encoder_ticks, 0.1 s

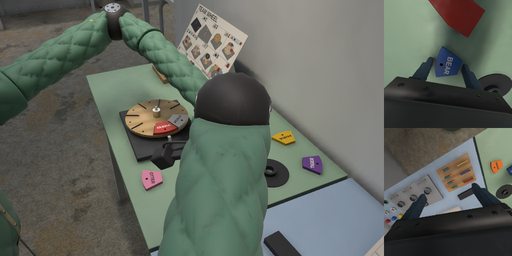R joints 119 59 -91 120 -65 103 -110, 599 -268 286, 0 0 -100, 11 99 0, 110. L joints 107 38 -110 110 99 -77 -16, 726 111 15, 0 0 -100, 99 10 0, 69. Torso joints 489. Base. Camera 474 -559 706, 21 77 -60, 97 -26 -1
3406,2715,1014,3408,1311,3219,797,110,3266,2484,796,3297,3178,1172,1865,69,489,0,0,2048

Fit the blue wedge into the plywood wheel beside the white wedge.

3407,2715,1014,3408,1312,3219,797,110,3267,2483,793,3297,3179,1174,1865,69,488,0,0,2048
